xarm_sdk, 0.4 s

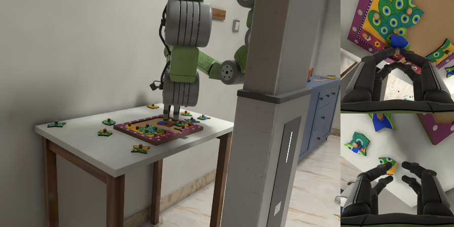R 430 -264 59, 0 2 -100, 64 77 1, 20, tips 18 -18 147, 18 18 147, -18 18 147, -18 -18 147. L 267 1 60, 1 1 -100, 57 -82 -1, 7, tips 18 12 146, 18 -12 146, -18 -5 146, -18 7 146. Base. Camera -404 803 363, 62 -74 -26, -75 -66 7
right.set_servo_cartesian([430.4, -264.2, 58.9, 179.3, -0.5, 140.0])
right.set_gripper_position(135)
right.move_thumb(18.3, -18.2, 146.5)
right.move_index(18.4, 17.8, 146.6)
right.move_middle(-18.4, 18.0, 146.7)
right.move_ring(-18.4, -18.1, 146.8)
left.set_servo_cartesian([267.0, 1.1, 60.4, -179.6, -0.7, 34.9])
left.set_gripper_position(50)
left.move_thumb(18.4, 11.8, 146.4)
left.move_index(18.4, -11.7, 146.3)
left.move_middle(-18.4, -4.6, 146.3)
left.move_ring(-18.4, 7.0, 146.0)
base.move(0.0, 0.0, 0.0)

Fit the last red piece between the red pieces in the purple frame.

right.set_servo_cartesian([432.4, -302.5, 42.4, 179.7, 0.0, 140.1])
right.set_gripper_position(136)
right.move_index(18.4, 18.1, 146.5)
right.move_middle(-18.4, 17.4, 146.6)
right.move_ring(-18.4, -17.3, 146.8)
left.set_servo_cartesian([249.4, -27.6, 41.3, -179.8, 0.1, 20.5])
left.set_gripper_position(0)
left.move_thumb(18.4, 6.1, 144.4)
left.move_index(18.4, -2.0, 142.7)
left.move_middle(-18.4, 4.8, 142.2)
left.move_ring(-18.4, -1.0, 142.4)
base.move(0.0, -0.1, 0.0)
